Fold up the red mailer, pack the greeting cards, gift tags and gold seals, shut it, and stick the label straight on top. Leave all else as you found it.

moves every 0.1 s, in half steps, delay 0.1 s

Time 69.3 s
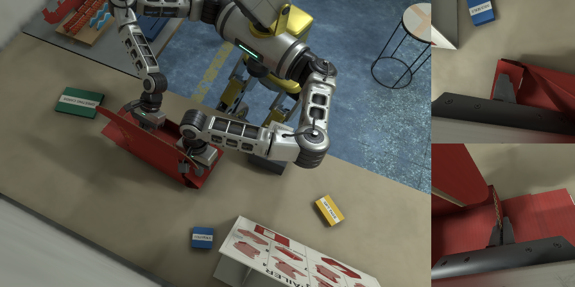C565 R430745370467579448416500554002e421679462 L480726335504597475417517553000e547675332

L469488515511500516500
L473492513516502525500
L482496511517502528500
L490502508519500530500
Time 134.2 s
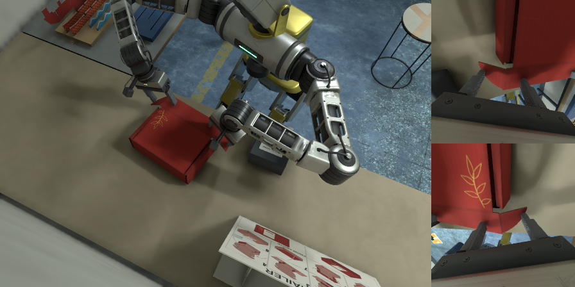C565 R452733402534593485414537536076e419683481 L498733370475593527437463568076e578694325

R517514485487500471500 L480514511523500520500
R519512485489500480500 L479512513518498515500
R517510487494500487500 L480510511510498510500
R510510488497500491500 L484510507505500505500
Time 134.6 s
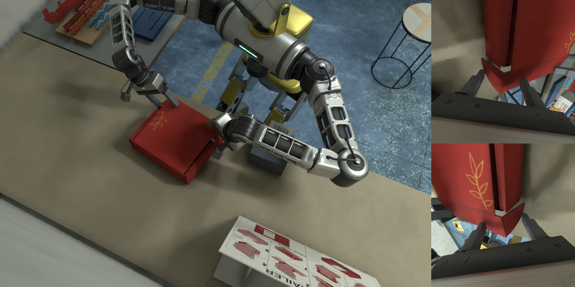C565 R455735399551583478423555532076e419687483 L495735372462584540443445561077e582699325

R508512491499500496500 L489512504504500503500
hold
R503510492
R503510492
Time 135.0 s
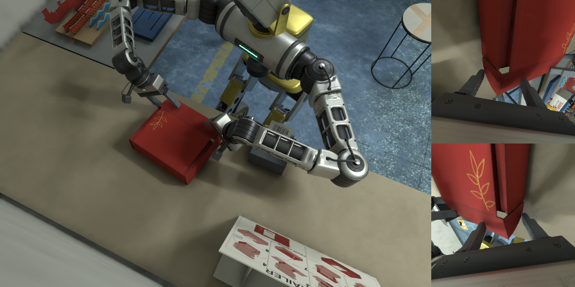C565 R456735399553582477424557531077e419688483 L494735372461582541444443560077e582700325

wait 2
R498500498502502502500 L496500497498502498500
R493490503503502505500 L503490492497502495500
R488484508504502509500 L508482489493502495500
R486480508504502511500 L510480490489500492500
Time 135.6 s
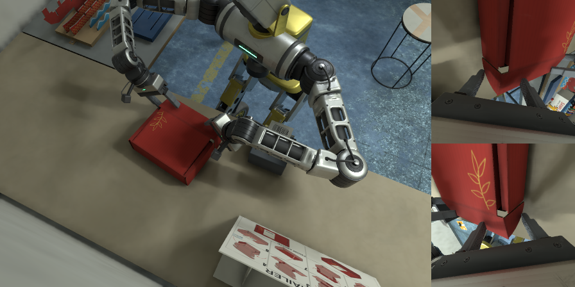C565 R455734399550584478423555533076e419686483 L494734371463584540443445562077e582698325

R487472502504500509500 L504472491
R492466499 L499466494496500497500
R495464495 L497464493
R495466495500500502500 L495466495
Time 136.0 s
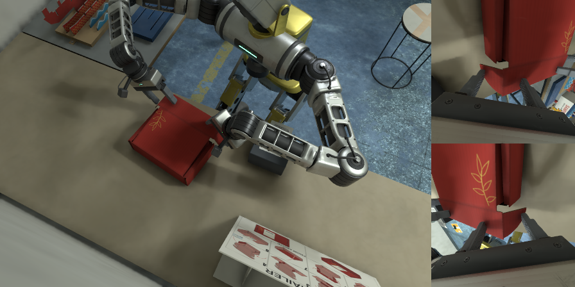C565 R453727400546587480421550535076e419683482 L495727370466587536441451564076e580694325

R499480496 L496480497
R500494498
L500500500
hold
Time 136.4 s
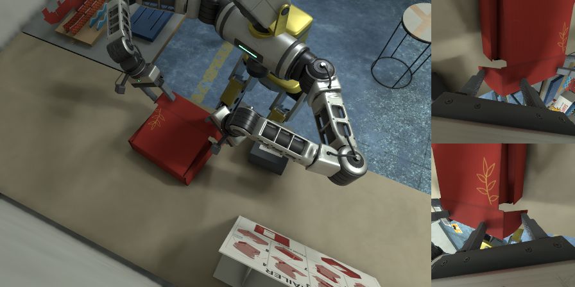C565 R452724399545587480420549535076e420682482 L495724369467587536441451564076e579693325

hold
R500518502e500502500 L500516502
R502534502e499506504 L501534504
R502538502 L502540502
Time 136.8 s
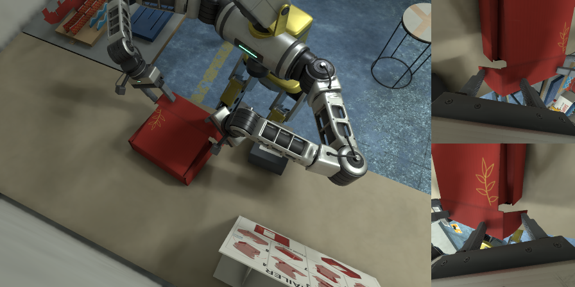C565 R452727399545587480420549535076e419683482 L495727369466587536441451564076e579695325

R502534502 L502534502
R502530502 L502528502
R502524502 L502522502
R502516502 L502518502
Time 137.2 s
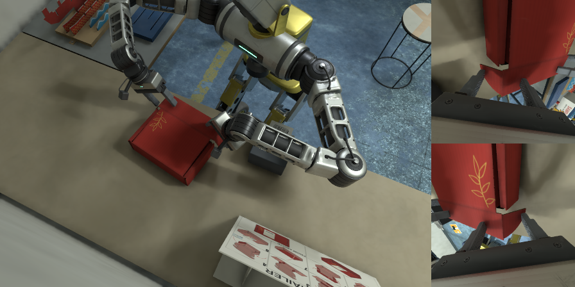C565 R453733400545587480420549534076e419685482 L495733370466587536441451564076e580698325

R502510500 L500512500
R500506500 L500506500
hold
hold
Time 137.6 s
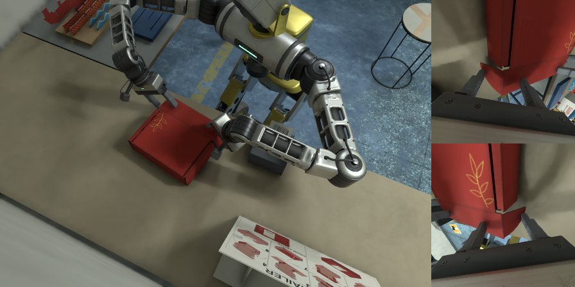C565 R453735400545587480420549534076e419686483 L495735370466587536441451564076e580698325

hold
hold
R505502495497498493500 L494502501506498503500
R510504490494500489500 L489504504509498508500
R510504488496500489500 L487504506509500508500
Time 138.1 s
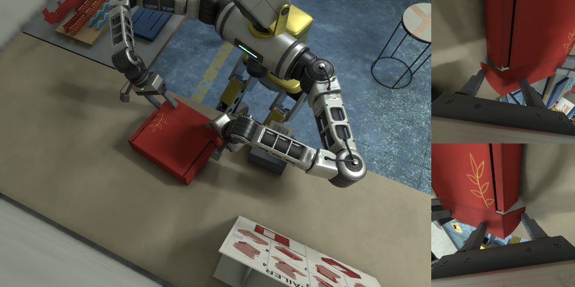C565 R454735399548585479422552533076e419686482 L495735370465585538442448562076e581699325

R510502488496500491500 L486502508507502507500
R508504491 L489504504
R505506495498500498500 L493506503502500502500
L496504501
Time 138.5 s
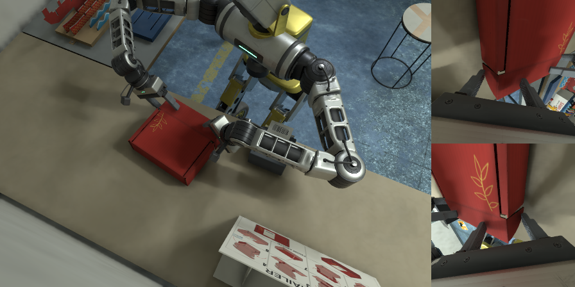C565 R455736397552582477425557532076e419688482 L492736371461582542444443561076e581701325

L498502500502500500500
hold
hold
hold
R502506498496500491500 L500504502503500505500
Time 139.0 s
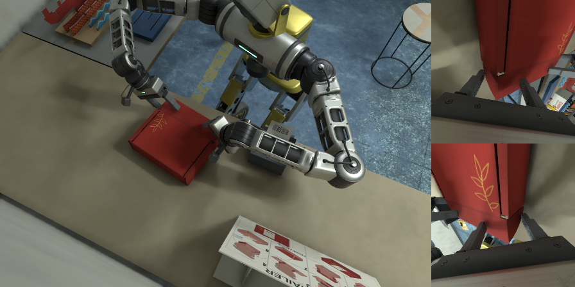C565 R455736397553582477425557532076e419689481 L492736371461582542445443560076e581701325

R502508498493500484500 L498506502507500507500
R502508498496500487500 L498508502507500505500
R500508500 L500508502
R500508500 L500508500
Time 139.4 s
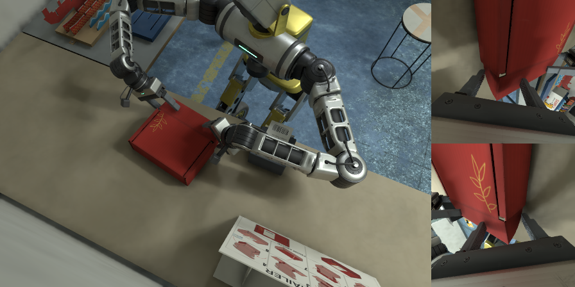C565 R456737397559576474430565530076e418692483 L492737371458578545447438558076e583703325

R500508500
R500506500501500504500 L500506500497500495500
R498506500503500507500 L500504500495500495500
R498504500505500507500 L500504500495500493500
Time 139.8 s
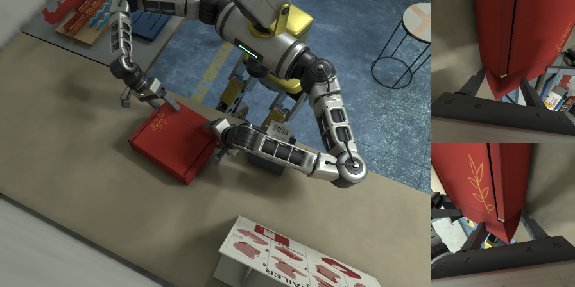C565 R456738397558577474429564530076e418691483 L492738371458579545447439559077e583703325

R500504500505500507500 L500504500495500493500
hold
R500506500 L500506500
R498508500 L500508500
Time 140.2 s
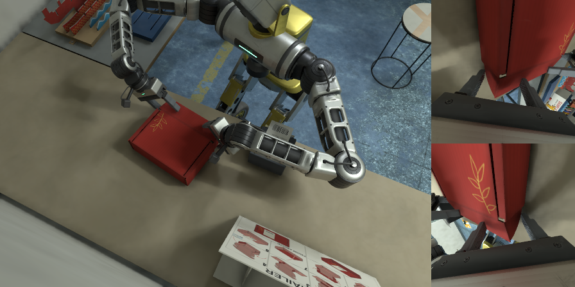C565 R456738397556579475427561531076e418691482 L492738371460581543445442560076e581702325

R498510498 L498510498
hold
hold
hold
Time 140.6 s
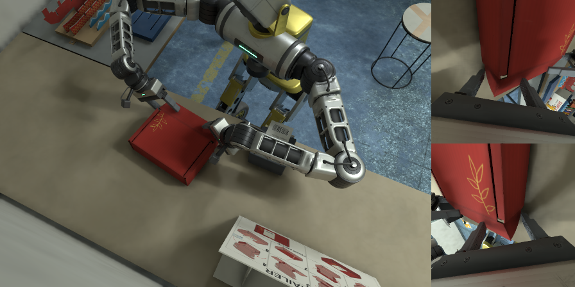C565 R456738397556579475427561531076e418691482 L492738371460581543445441560077e582703325

R498506500506500511500e501482492 L500504498488500488500e476480498
R498502502509500518500 L503500494477498480500
R496500501511502520500 L503498494476498477500
R498498502512502523500 L501498494477500480500
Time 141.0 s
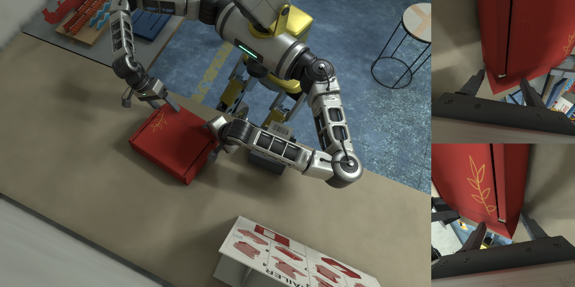C565 R455738397550584478423555532076e419687480 L492737371467588535440452565077e575698324

R497480504518508534500 L501502496486500485500
R497460504524514545500
R497454483520516546500 L500506498
R496462457515514539503e526432421
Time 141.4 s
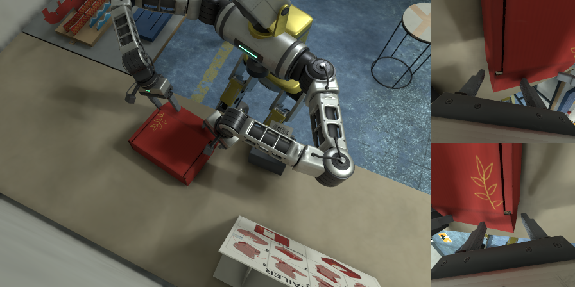C565 R455732397524596487414527544076e421675471 L492736370474592528438461568077e571696324

R495478424508510526500e529452408
R496490400499508516500e529476404
R495498391496506511500e533490404
R496498387494506511503
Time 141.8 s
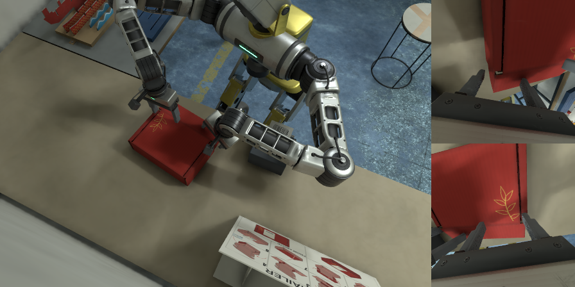C565 R454727379505599490415510552079e429668450 L492736370474592529438461568077e571695324

R496498387494506511500
R496498387492506511500
R496498387492504513500
R495500391494504513500
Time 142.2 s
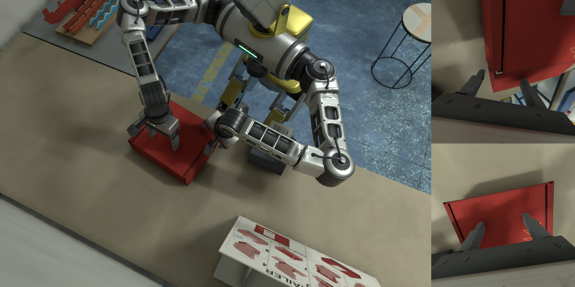C565 R454727355496599486417505555082e440670430 L492736370474592529438461568077e571695324

R497510404494504509500
R500524423495504507503
R501540460
R504550491 L500508498496498497505
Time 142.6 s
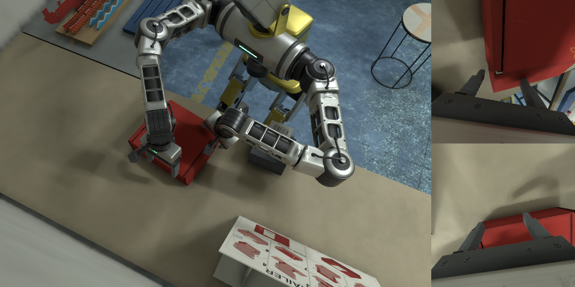C565 R454729338489598484418501558085e451674418 L492736370474592529438461568077e571695324

R501536504 L501508494489494494500
R501514506 L502510490481490493500
R501502504 L498510487473490491500
R502502502500500500500 L497512485469492490500
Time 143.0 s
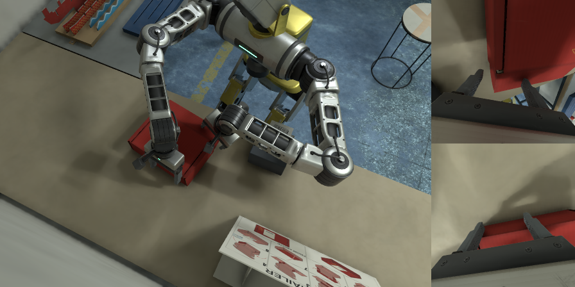C565 R455735337489598483418501558085e450677418 L492736370474595520434468568083e568692325

L495512483467492494500
R504504503 L493516482468492498500
L493522482471492501500
R505504505 L493530482475492504500
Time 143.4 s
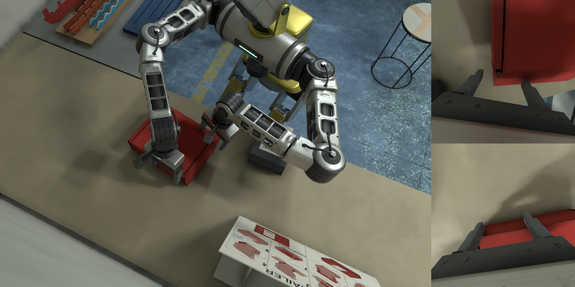C565 R455735337488598482419501558085e450677418 L492737368475597499432483572082e563689326

R505506505 L491538480479492502500
R507508507 L486534475481492503500
L486520477485494505500
L487510479489494506500
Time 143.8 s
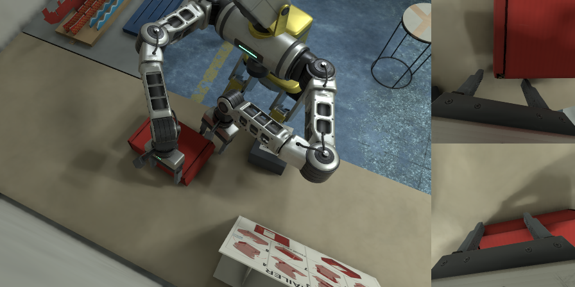C565 R455735337488598482419501558085e449677418 L490743366472595486431490572082e560690326

R507508507 L491504484
L494502487
hold
hold
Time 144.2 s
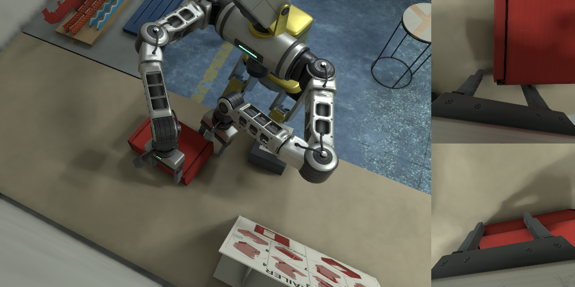C565 R455735337488597482419501558085e449677418 L489744364470594484431490572082e560690326

R504504503 L501502496
R500500498 L505500505
R497492493 L514494515
R494486489 L517486521
R495488493 L512490514
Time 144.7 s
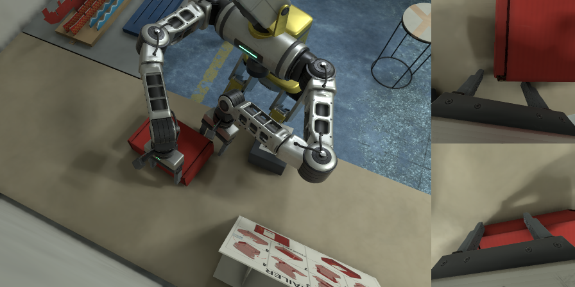C565 R454734336489598483418501558085e451677417 L491743367470594482430491571082e559689326

hold
R498500500 L500500502
hold
hold
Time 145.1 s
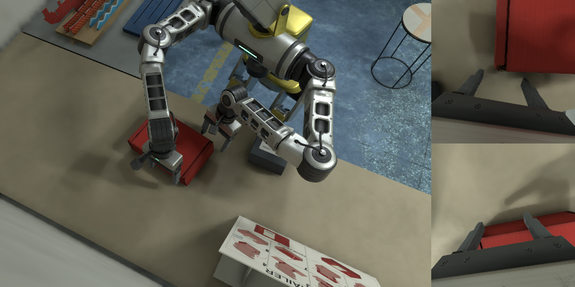C565 R454733336489598483418501558085e451677417 L492742368470594482430491571082e559689326

R500496500e502490500 L500496500e502488500
R500486500e502480500 L500486500e502480500
R500476500e500472500 L500476500e500474500
R500468500e500466500 L500468500e500468500
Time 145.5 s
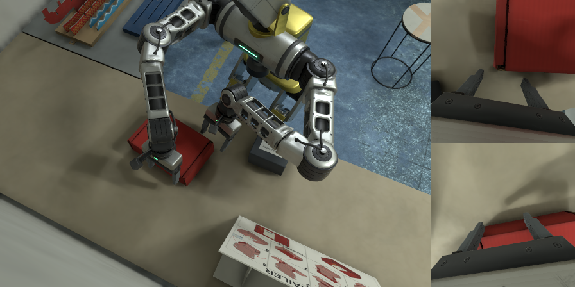C565 R454731336489598483418501558085e451673417 L492740368470594482430491571082e559685326

R500460500e500460500 L500460500e500460500
R500450500e502456500 L500452500e502454500
R500450500e502456500 L500450500e502454500
R500456500e500460500 L500456500e500458500
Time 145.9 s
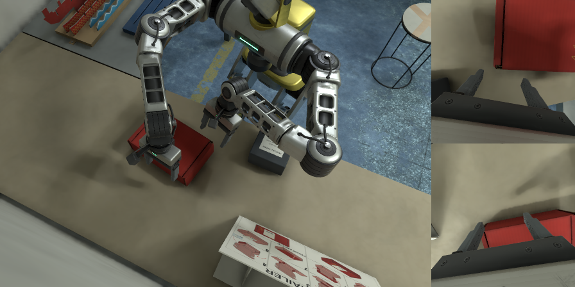C565 R454721336489598483418501558085e452664417 L492730368470594482430491571082e559676326

R500458500e500458500 L500458500e500458500
R500458500e500458500 L500458500e500458500
R500458500e500458500 L500458500e500458500
R500462500e500460500 L500460500e500460500
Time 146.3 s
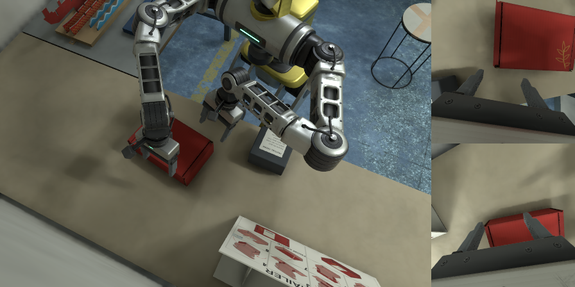C565 R454712336489598483418501558085e452655417 L492720368470594482430491571082e559666326

R500462500e500460500 L500460500e500460500
R500460500e500460500 L500462500e500462500
R502462500e500462500 L500462500e500462500
R500464500e500464500 L500464500e500464500
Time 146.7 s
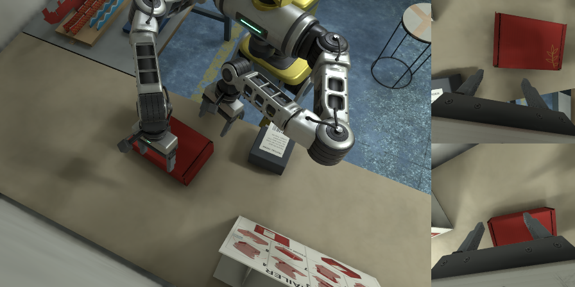C565 R454703336489598483418501558085e452646417 L492712368470594482430491571082e559658326

R500464500e500464500 L500464500e500464500
R500464500e500464500 L500464500e500464500
R500466500e500464500 L500466500e500464500
R500464500e500464500 L500464500e500462500
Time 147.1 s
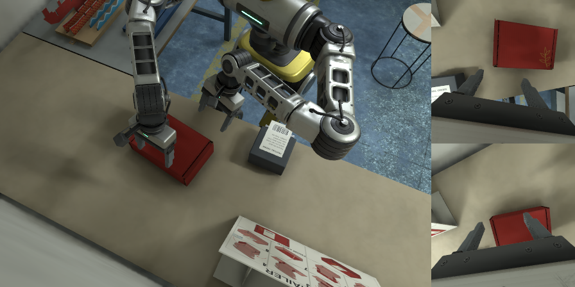C565 R454696336489598483418501558085e452640417 L492705368470594482430491571082e559652326

R500464500e500464500 L500464500e500464500
R500464500e500464500 L500464500e500464500
R500464500e500464500 L500464500e500464500
R500466500e500464500 L500464500e500466500
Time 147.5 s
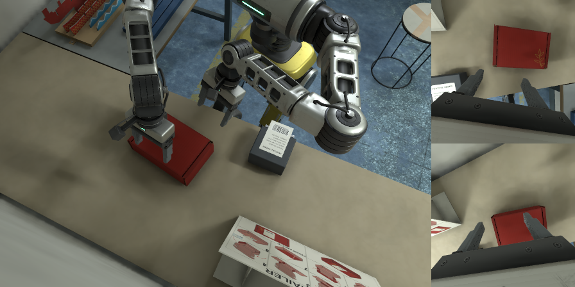C565 R454687336489598483418501558085e452630417 L492696368470594482430491571082e559642326

R500466500e500464500 L500466500e500466500
R500464500e500464500 L500466500e500464500
R500464500e500464500 L500464500e500464500
R500468500e498466500 L500466500e500466500
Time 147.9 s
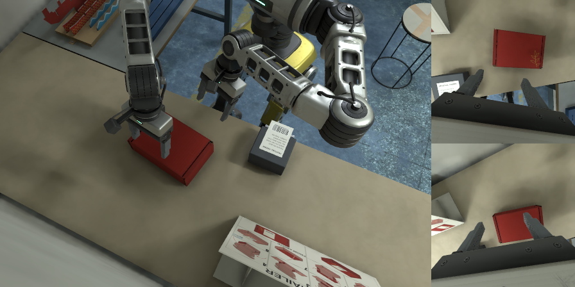C565 R454680336489598483418501558085e452624417 L492689368470594482430491571082e559636326

R500476500e498468500 L500476500e498470500
R500486500e498480500 L500486500e500480500
hold
hold
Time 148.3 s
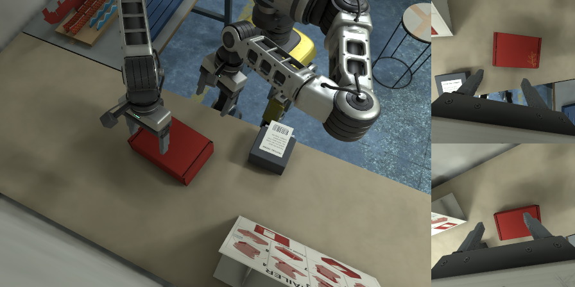C565 R454675336489598483418501558085e451618417 L492683368470594482430491571082e559630326

hold
hold
hold
B498500502
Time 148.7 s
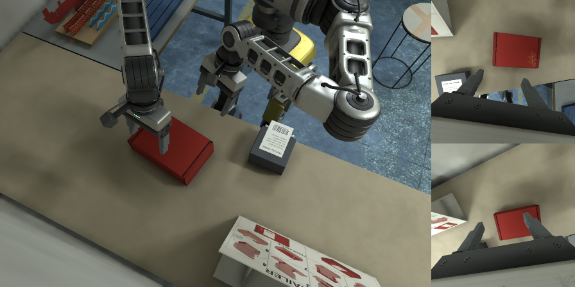C565 R454675336489598483418501558085e451618417 L492683368470594482430491571082e559630326

B490500514
B479499532
R506496501 L506498501 B468499547
R508496499 B464499552
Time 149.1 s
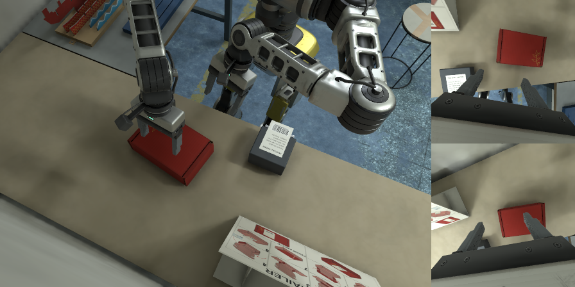C565 R469675335490598482414501551085e460618415 L504683370472594479424491564082e575630334

B466499548
R498500500 B476499535
B489499516
R492502499 L494502499
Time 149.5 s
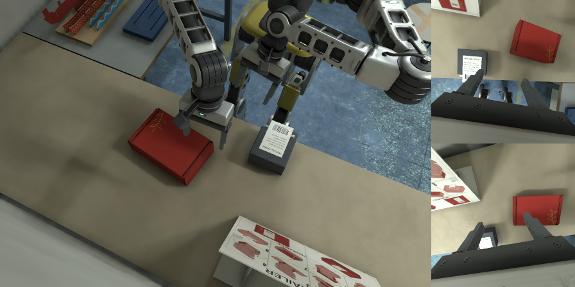C565 R489674336492598481409500541085e471618415 L521683375474593476417491556082e594630347

L494502497
hold
hold
hold
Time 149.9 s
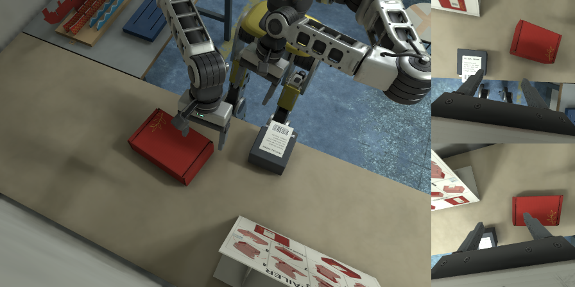C565 R488675336492598481409501541085e470618415 L519683375474594476418491556082e593630346

hold
R480522511501524496491
R459542523503550492483
R448550527503560492500
